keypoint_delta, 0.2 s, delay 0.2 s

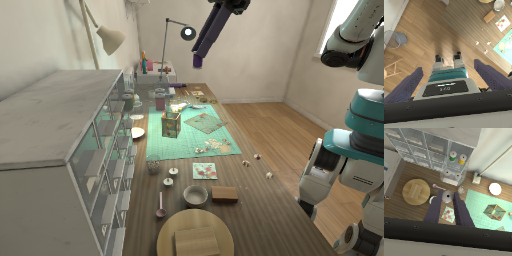R 22 68 528, -47 87 -16, -32 -1 95, 26. L 544 -83 393, 0 100 0, -81 0 58, 128. Camera 556, 2 49 87, 100 -3 0

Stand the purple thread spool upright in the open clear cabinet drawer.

R411478474482499541505499493 L499500500501500500501500500
